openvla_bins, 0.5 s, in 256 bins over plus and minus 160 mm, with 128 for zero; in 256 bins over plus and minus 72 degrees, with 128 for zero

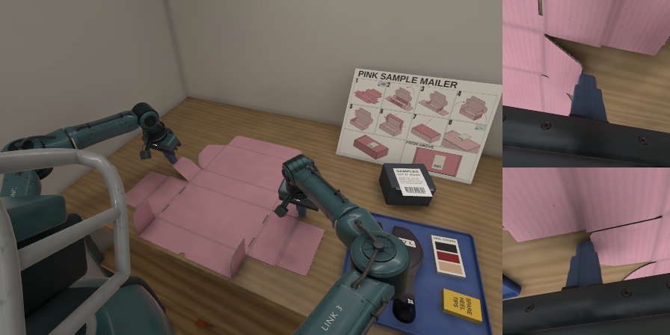R 150 129 890, 19 60 78, -88 -24 40, 0. L -268 -27 1037, 18 58 79, -89 -26 39, 0. Base. Camera 695, -6 -76 -64

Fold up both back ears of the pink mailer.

128 128 128 128 128 128 0 169 129 100 128 128 128 0 128 128 128
